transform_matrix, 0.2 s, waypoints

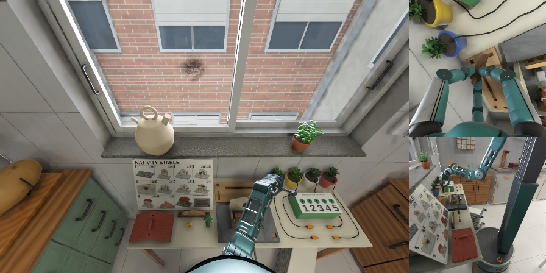R 619 -96 145, 41 -6 -91, -76 54 -37, 12, tips 0 -15 152, 10 6 151, -15 9 151. Base. Head 25 43. Camera 104 35 900, 66 31 -68, 42 -91 0
matrix: -0.513 -0.756 0.406 0.619 -0.840 0.540 -0.056 -0.096 -0.178 -0.370 -0.912 0.145; gripper: 0.012; thumb: 0.000 -0.015 0.152; index: 0.010 0.006 0.151; middle: -0.015 0.009 0.151
base: 0.000 0.000 0.000
head: 0.439 0.751

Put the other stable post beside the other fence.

matrix: -0.519 -0.752 0.407 0.568 -0.840 0.536 -0.084 -0.117 -0.155 -0.385 -0.910 0.152; gripper: 0.000; thumb: 0.000 -0.007 0.149; index: 0.005 0.003 0.148; middle: -0.006 0.001 0.146
